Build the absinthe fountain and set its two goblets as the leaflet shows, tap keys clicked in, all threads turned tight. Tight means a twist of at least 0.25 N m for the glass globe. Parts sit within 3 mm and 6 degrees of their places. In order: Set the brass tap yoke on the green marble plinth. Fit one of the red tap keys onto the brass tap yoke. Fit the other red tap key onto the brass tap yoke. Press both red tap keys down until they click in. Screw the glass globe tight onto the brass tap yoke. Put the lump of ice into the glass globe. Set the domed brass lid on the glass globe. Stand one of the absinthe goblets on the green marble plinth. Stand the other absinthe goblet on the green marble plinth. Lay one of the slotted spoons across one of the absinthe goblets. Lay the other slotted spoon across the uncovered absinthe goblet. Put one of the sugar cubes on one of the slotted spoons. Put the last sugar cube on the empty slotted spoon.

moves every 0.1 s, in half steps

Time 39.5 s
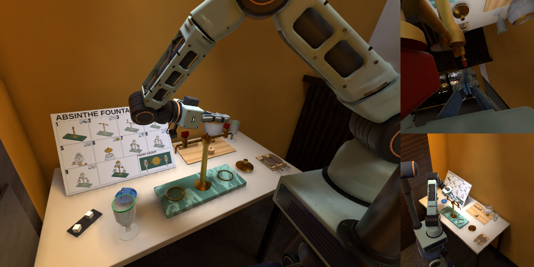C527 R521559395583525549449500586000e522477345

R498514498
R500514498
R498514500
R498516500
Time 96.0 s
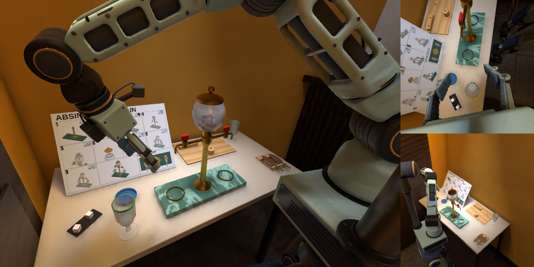C527 R461574348527590535580499440094e524474341

R448582454507486497500
R454578457507486497500
R463570464506488499500
R471558476504492499500
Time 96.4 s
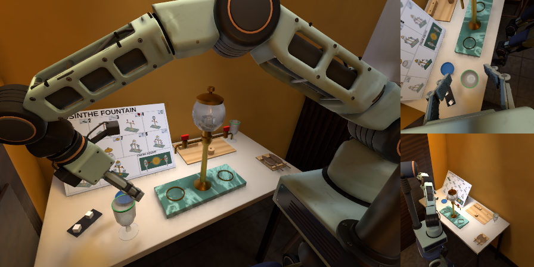C527 R452590340527587542585499447094e512491332

R484536487
R493520495500498502500
R498508498e499502506
hold
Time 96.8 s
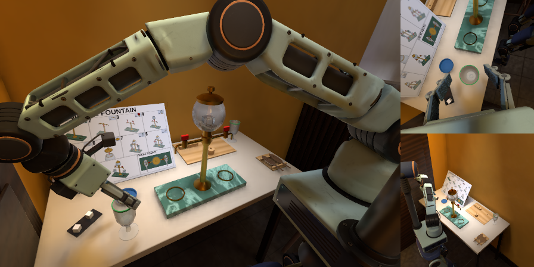C527 R450594338526587543586500449094e510497330

hold
hold
hold
R502506500500500500496
R502512500500500500489
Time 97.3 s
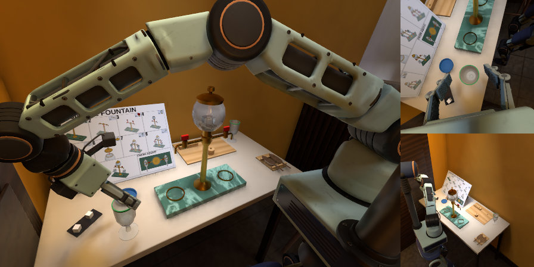C527 R450595338525587543586500449093e510497331

R502522500
R502528500500500500495
R502526500
R500516500
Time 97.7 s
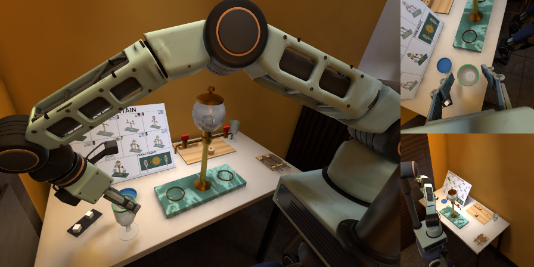C527 R451600339526587543586500449080e509499331

R500506500
R500502500
R500500500500500500468
hold
